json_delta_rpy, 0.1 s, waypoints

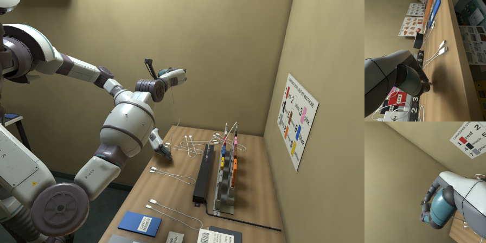R 656 173 506, -13 99 0, 99 13 -1, 2, tips 24 42 133, 27 72 136, 9 56 78. L 647 164 35, 67 -8 -74, -11 97 -20, 0, tips 21 -47 153, 25 -69 155, 9 -54 86. Base. Camera 611 -797 718, 9 89 -44, 100 -10 2

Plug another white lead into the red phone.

{"right": {"position": {"x": 18.0, "y": -10.6, "z": 37.7}, "rotation": {"roll": -0.1, "pitch": -0.5, "yaw": -15.2}, "grip": 0.00, "thumb": {"thumb_x": 0.2, "thumb_y": 8.8, "thumb_z": -4.8}, "index": {"index_x": 1.1, "index_y": -6.4, "index_z": -3.2}, "middle": {"middle_x": 0.0, "middle_y": 0.0, "middle_z": -0.1}}, "left": {"position": {"x": 9.3, "y": -1.2, "z": 66.0}, "rotation": {"roll": -0.7, "pitch": 2.4, "yaw": 13.6}, "thumb": {"thumb_x": 1.1, "thumb_y": -13.9, "thumb_z": -3.9}, "index": {"index_x": 2.2, "index_y": 13.9, "index_z": -4.9}, "middle": {"middle_x": 0.0, "middle_y": 0.0, "middle_z": -5.2}}, "base": {"forward": 0.0, "left": 0.2, "turn_left": 0.0}}
